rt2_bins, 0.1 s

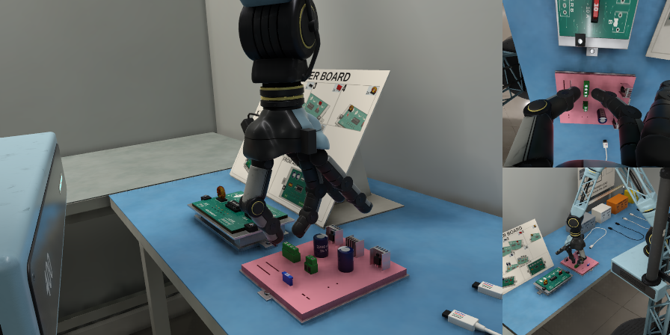R 459 227 844, -1 0 -100, 99 14 -1, 18, tips 0 -22 176, 30 124 157, 0 19 178, -30 124 158. Camera 210 -304 1098, 34 90 -27, 93 -37 -7

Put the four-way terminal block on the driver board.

0 128 129 123 128 126 126 225 128 128 128 128 128 128 128 128 128 128 128 128
